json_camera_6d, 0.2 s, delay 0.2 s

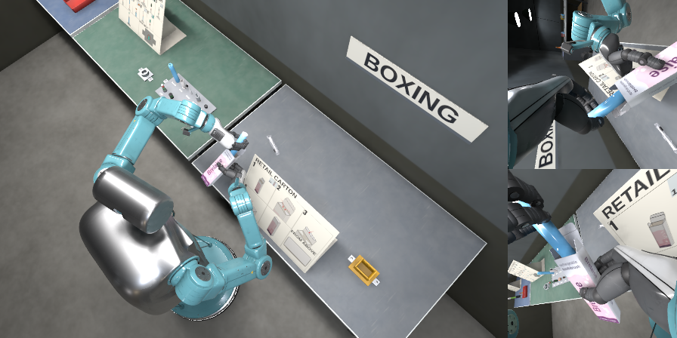R -117 -18 1303, -73 -54 43, 59 -16 79, 24, tips 16 27 124, 21 65 125, 4 65 126. L -51 -106 1225, 57 -6 82, -59 -73 35, 18, tips 16 -30 124, 21 -64 125, 4 -64 125. Base. Camera 2217, -9 -39 -91
{"right": {"position": [-0.117, -0.018, 1.303], "rotation": [0.354, -0.829, -0.434, 0.588, -0.163, 0.792], "gripper": 0.024, "thumb": [0.016, 0.027, 0.124], "index": [0.021, 0.065, 0.125], "middle": [0.004, 0.065, 0.126]}, "left": {"position": [-0.051, -0.106, 1.225], "rotation": [-0.580, 0.680, 0.448, -0.586, -0.730, 0.351], "gripper": 0.018, "thumb": [0.016, -0.030, 0.124], "index": [0.021, -0.064, 0.125], "middle": [0.004, -0.064, 0.125]}, "base": [0.000, 0.000, 0.000]}

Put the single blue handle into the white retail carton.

{"right": {"position": [-0.118, -0.018, 1.303], "rotation": [0.354, -0.829, -0.434, 0.588, -0.163, 0.792], "gripper": 0.009, "thumb": [0.016, 0.034, 0.123], "index": [0.021, 0.061, 0.124], "middle": [0.004, 0.063, 0.125]}, "left": {"position": [-0.057, -0.080, 1.234], "rotation": [-0.653, 0.585, 0.482, -0.517, -0.809, 0.281], "gripper": 0.004, "thumb": [0.016, -0.043, 0.120], "index": [0.021, -0.056, 0.123], "middle": [0.005, -0.061, 0.124]}, "base": [0.000, 0.000, 0.000]}
